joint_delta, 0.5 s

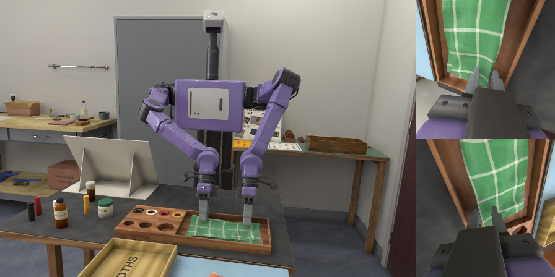R joints 81 -3 64 66 -87 -69 7, 532 72 37, 27 1 -96, 96 3 27, 28. L joints 113 20 18 99 -91 -24 -2, 527 231 37, 28 1 -96, -96 -3 -28, 28. Torso joints 831. Base. Camera 1502 260 533, -96 -18 -20, -19 98 3

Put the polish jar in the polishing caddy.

R535516506540523480520500 L539509502524555481457500 B500500500
